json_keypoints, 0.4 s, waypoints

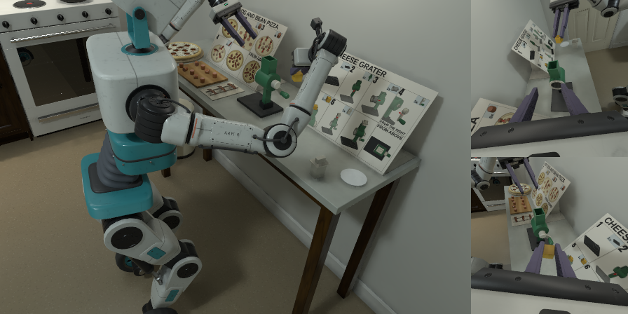R 579 -38 244, 16 75 -64, 97 -23 -2, 27. L 528 264 255, 41 -69 -60, -91 -38 -18, 60. Base. Camera -81 -984 737, 34 72 -61, 92 -39 5
{"right": {"points": [559.8, -128.3, 320.9, 556.6, -32.5, 245.0, 602.3, -43.5, 243.8]}, "left": {"points": [479.5, 347.3, 326.5, 491.9, 249.1, 247.7, 564.6, 279.3, 262.2]}, "base": [0.0, 0.0, 0.000]}

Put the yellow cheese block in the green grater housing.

{"right": {"points": [575.7, 5.2, 345.6, 545.1, 95.9, 270.0, 588.1, 99.4, 269.2]}, "left": {"points": [479.4, 347.4, 326.5, 491.8, 249.1, 247.8, 564.5, 279.3, 262.2]}}
